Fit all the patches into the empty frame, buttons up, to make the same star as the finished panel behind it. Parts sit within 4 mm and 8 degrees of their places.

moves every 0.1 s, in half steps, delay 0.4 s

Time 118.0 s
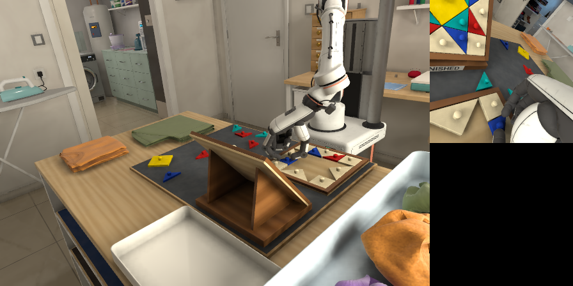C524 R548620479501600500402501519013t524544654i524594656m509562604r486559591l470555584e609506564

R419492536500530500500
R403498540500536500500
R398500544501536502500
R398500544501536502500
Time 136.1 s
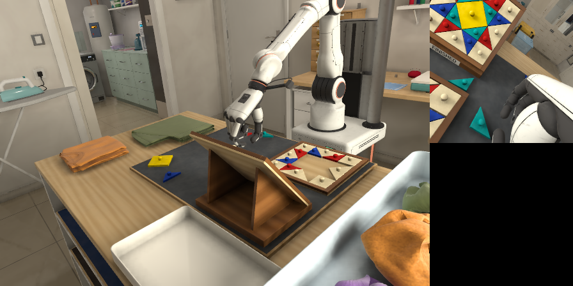C524 R516612500501600500422501438011t525543655i525590657m508561605r486557594l470556585e611503582

R447516556501490502500
R462526542501492502500
R479526527501494502500
R491520515
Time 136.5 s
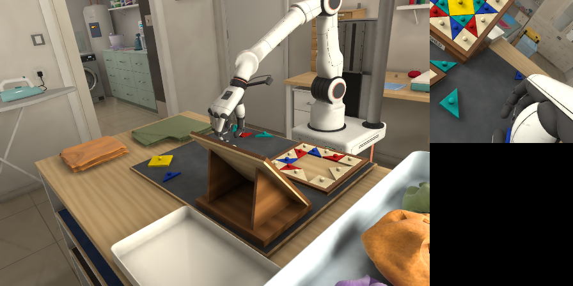C524 R502612515501600500429501430011t525543655i525590657m508561605r486557594l470556585e606504581

R496510505
hold
hold
R503498501
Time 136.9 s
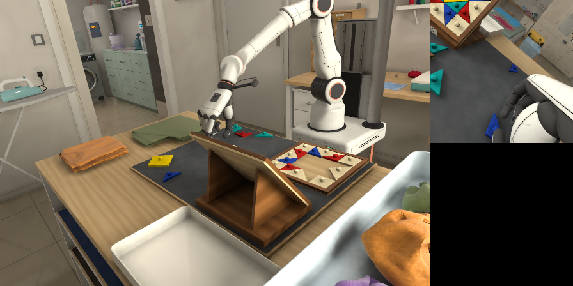C524 R493617524501600500433500426011t525543655i525590657m508561605r486557594l470556585e599505580

hold
hold
R503498501
hold
hold
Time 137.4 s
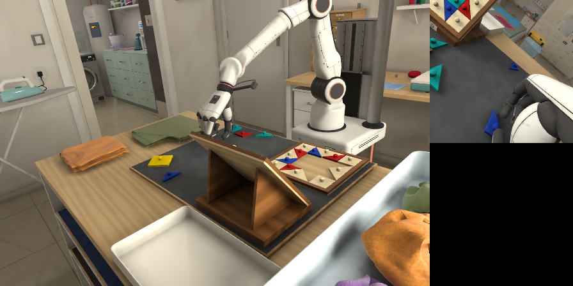C524 R493618525500600500433500426011t525543655i525590657m508561605r486557594l470556585e598505580

R502508499t500502500i500498500
R502516499t500505500i500495500
R502518499
R502514499t500504500i501495500
R503508501500500500500i501494500
R501500502t500502500
